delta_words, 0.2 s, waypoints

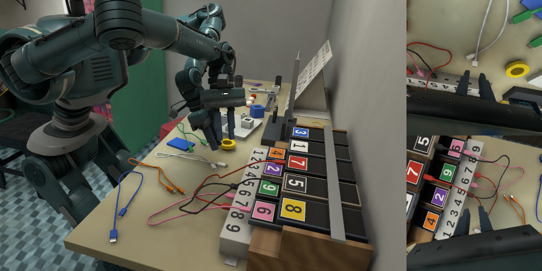R 62 351 701, 9 91 -41, -98 0 -22, 20. L 42 429 797, 39 91 -16, 37 1 93, 22. Base. Camera 503, 0 45 89, 100 -1 0

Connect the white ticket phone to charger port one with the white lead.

R right 4 near 15 L right 12 down 12 near 3 tipaway 1 ccw 2 tipleft 2 B500500500
